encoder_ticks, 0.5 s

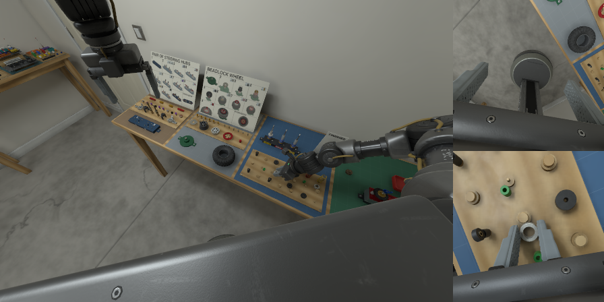R joints 69 62 -122 109 -15 -21 -102, 429 -346 17, 33 29 -90, 65 -76 0, 25. L joints 130 16 -117 87 -78 39 157, 550 168 460, 0 0 -100, 0 -100 0, 110. Torso joints 903. Base. Camera 121 -14 723, 57 -11 -81, -20 -98 0
2835,2751,656,3284,1877,1813,886,25,3523,2227,716,3044,1166,2487,3832,110,903,0,0,2048

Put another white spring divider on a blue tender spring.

2900,2792,680,3340,1795,1763,1032,15,3523,2226,715,3041,1166,2487,3830,110,903,0,0,2048
